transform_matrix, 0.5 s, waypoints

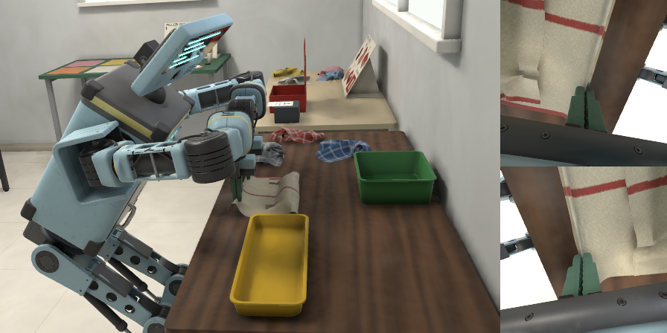R 386 -76 36, 0 1 -100, 100 1 0, 2. L 390 92 35, 1 0 -100, -100 1 -1, 2. Base. Camera 619 -1430 645, -13 93 -35, 99 12 -6
right matrix: -0.006 1.000 -0.001 0.386 1.000 0.006 0.010 -0.076 0.010 -0.001 -1.000 0.036; gripper: 0.002
left matrix: -0.007 -1.000 0.005 0.390 -1.000 0.007 0.001 0.092 -0.001 -0.005 -1.000 0.035; gripper: 0.002
base: 0.000 0.000 0.000

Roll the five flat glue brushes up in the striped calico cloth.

right matrix: 0.004 1.000 -0.005 0.407 1.000 -0.004 0.002 -0.076 0.002 -0.005 -1.000 0.075; gripper: 0.004
left matrix: -0.002 -1.000 0.003 0.411 -1.000 0.002 0.002 0.091 -0.002 -0.003 -1.000 0.074
